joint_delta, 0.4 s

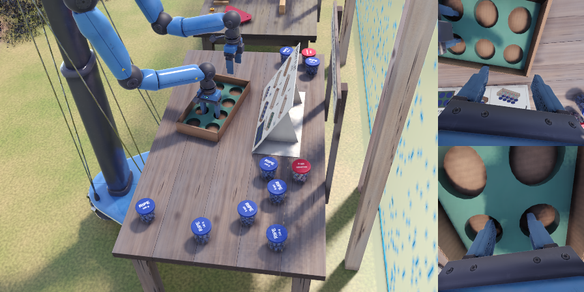R joints -28 8 74 0 -82 -43, 429 -29 21, 0 -1 -100, -95 32 0, 56. L joints -12 17 88 0 -105 -7, 530 118 169, 0 -1 -100, 33 94 0, 76. Torso joints 815. Base. Camera 683 -1499 1304, -11 70 -71, 99 9 -7

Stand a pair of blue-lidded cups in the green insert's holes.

R498497646510371519504 L518508507499506491500 B500500500
